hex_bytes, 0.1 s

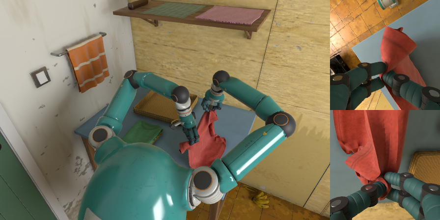R 203 688 916, -7 93 36, -93 -19 31, 0, tips 0 -5 142, 12 7 144, -12 6 144. L 92 718 720, 21 97 -15, -43 22 87, 0, tips 0 6 143, 12 -7 145, -12 -7 145. Base. Camera 1718, -2 60 80, 100 4 0

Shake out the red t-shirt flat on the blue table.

81B8628887F182080AFFF8008008008008008008008008008508788517DD82C80AFFF800800800800800800800800800800800800
